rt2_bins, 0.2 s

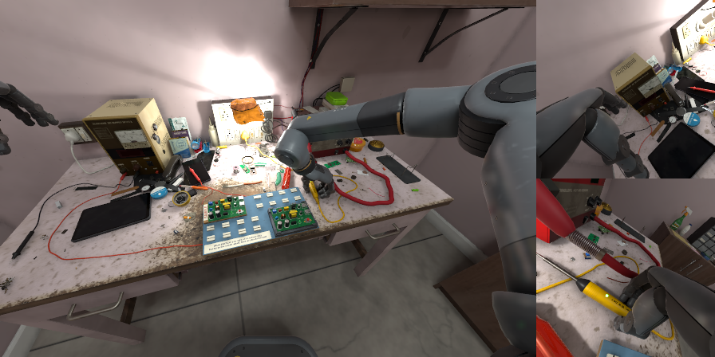R 559 -159 16, 6 0 -100, 9 -100 0, 26, tips 17 26 124, 25 68 125, 6 68 124, -14 68 121. L 467 500 284, 0 0 -100, -98 -20 1, 96, tips 17 13 122, 29 -106 123, 6 -107 125, -18 -107 121. Base. Head 0 43. Camera 132 1 465, 73 0 -68, 0 -100 0

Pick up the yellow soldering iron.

0 128 128 128 128 128 128 190 128 130 128 128 125 128 128 126 128 128 125 128 128 128 128 128 128 128 0 128 128 128 128 128 128 128 128 128 128 128 128 128 128 128 128 128
